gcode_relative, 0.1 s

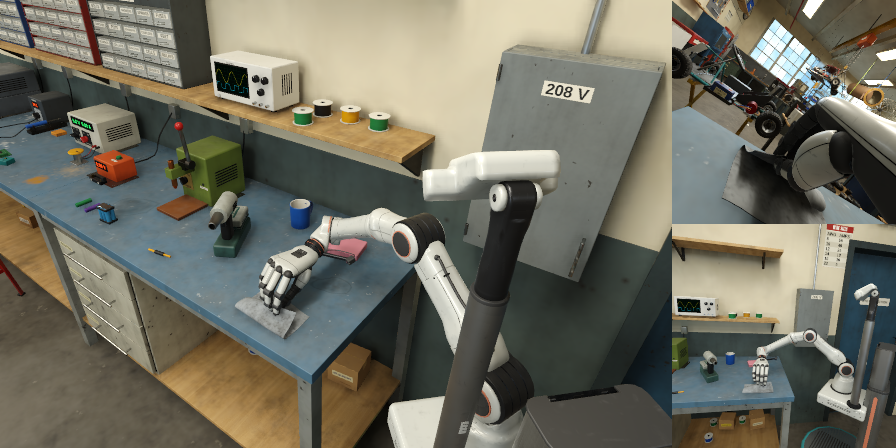R 478 438 948, -38 44 -81, -54 61 58, 0, tips 22 63 173, 29 79 177, 6 76 176, -18 75 172, -39 78 155. Camera -478 451 1824, 84 -15 -53, -17 -99 2

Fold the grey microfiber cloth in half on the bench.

G91 G1 X3.7 Y-4.3 Z-2.6 A0.5 B0.1 C-0.1 S0.0
